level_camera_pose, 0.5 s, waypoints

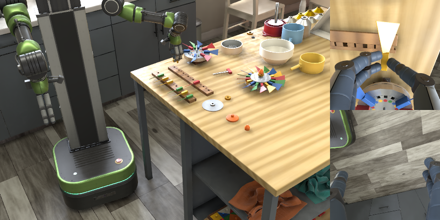R -480 765 1157, 0 100 0, 35 0 -94, 126, tips 0 -75 146, 12 74 147, -12 74 147. L 4 944 1877, 2 100 -3, -51 4 86, 7, tips 0 12 145, 12 -13 146, -12 -13 146. Base. Camera 1810, -3 56 82, 100 6 0
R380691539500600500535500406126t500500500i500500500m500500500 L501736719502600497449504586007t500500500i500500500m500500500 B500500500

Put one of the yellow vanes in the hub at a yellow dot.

L510723734502600496505504600000t500490495i500507497m500508497
